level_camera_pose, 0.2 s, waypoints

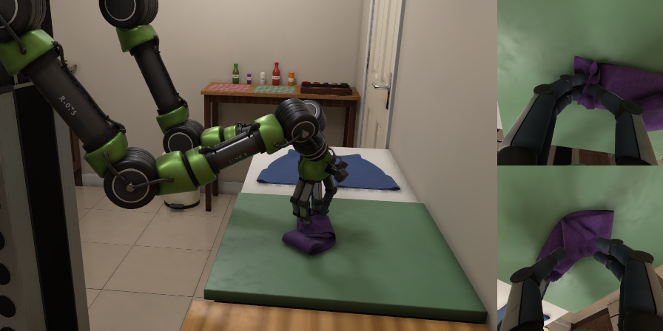R 156 448 989, 1 100 1, -76 2 -65, 41, tips 0 -29 145, 12 30 147, -12 28 146. L 172 501 1130, 0 100 -2, 12 -2 -99, 2, tips 0 17 144, 12 -2 146, -12 -1 146. Base. Camera 647, 1 32 95, 100 -2 0
R539612497501600501424502435041t500500500i500500500m500500500 L543625533500600498512498401002t500500500i500500500m500500500 B500500500

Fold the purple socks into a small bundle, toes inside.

R530610487504600505427507432050t500496500i500503500m500505500 L542620531500600499510499400000t500472484i500525484m500525484
